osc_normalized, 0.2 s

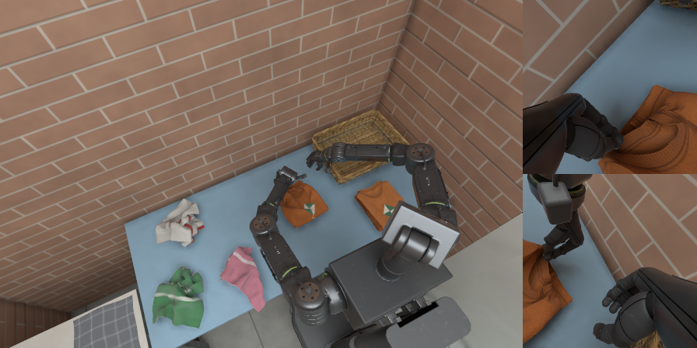R 614 -134 132, 0 1 -100, 86 50 0, 22, tips 12 22 104, 18 57 105, 3 56 105, -10 57 102, -23 58 92. L 609 17 53, -28 1 -96, -96 4 28, 0, tips 12 -38 104, 19 -38 104, 5 -42 107, -10 -38 102, -23 -40 92. Base. Camera -13 329 1328, 50 -16 -85, -41 -91 -7

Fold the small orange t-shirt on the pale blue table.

[0.000, 0.000, 0.000, 0.000, 0.000, 0.000, 0.45, 0.000, 0.000, 0.000, 0.000, 0.000, 0.000, 0.000, 0.000, 0.000, 0.000, 0.000, 0.000, 0.000, 0.000, 0.000, 0.041, 0.014, -0.054, -0.008, 0.060, 0.029, 1.00, 0.000, 0.000, 0.000, 0.000, 0.000, 0.000, 0.000, 0.000, 0.000, 0.000, 0.000, 0.000, 0.000, 0.000, 0.000, 0.000, 0.000, 0.000]
